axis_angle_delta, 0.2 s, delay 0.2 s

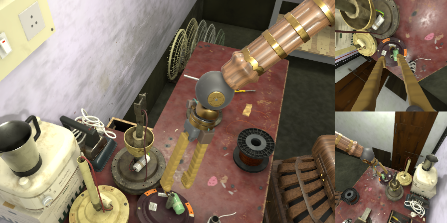R 813 241 178, 26 25 -93, -88 -33 -34, 46. Camera 844 717 999, 0 -68 -73, -100 -1 1

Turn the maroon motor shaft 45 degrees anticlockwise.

position: 0.1 0.3 -0.9; rotation: -0.99 -0.12 0.06 0.5
